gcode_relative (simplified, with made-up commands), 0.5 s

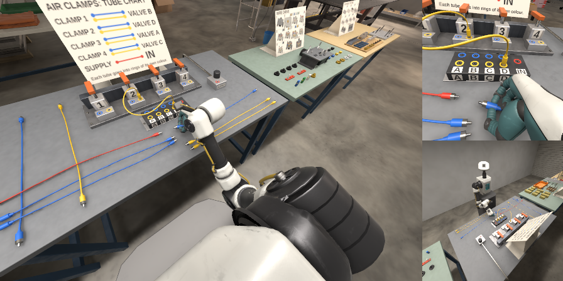R 493 -201 18, 14 47 -87, 94 -35 -4, 1, tips 18 34 106, 19 57 108, 7 43 64, -9 40 57, -21 39 52. Base. Camera 101 -49 504, 43 -38 -82, -59 -80 6

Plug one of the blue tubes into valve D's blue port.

G91 G1 X-47.7 Y47.6 Z12.2 A-3.9 B-1.8 C29.6 S0.0
M100 (thumb) 0.7 9.4 -4.9
M100 (index) 1.6 -8.1 -5.6
M100 (middle) 0.0 1.0 0.1
M100 (ring) -1.1 2.0 -1.0
M100 (little) -0.5 1.2 0.1
